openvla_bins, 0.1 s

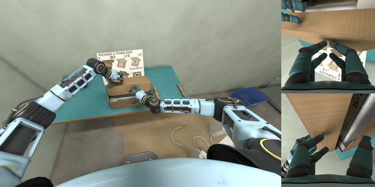R -60 -13 666, -63 -36 68, 6 86 51, 88, tips 17 -18 132, 19 86 121, -19 87 120, -19 -6 129. L -151 -95 673, 32 19 93, -94 22 28, 4, tips 19 10 131, 19 -10 131, -19 -10 131, -19 11 131. Base. Head -9 53. Camera 723, 0 -60 -80

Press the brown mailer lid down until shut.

128 132 132 124 128 128 203 128 128 128 128 128 128 128 128 128 128 128 128 128 132 130 128 128 128 11 128 128 128 128 128 128 128 128 128 128 128 128 128 128 128 128 128
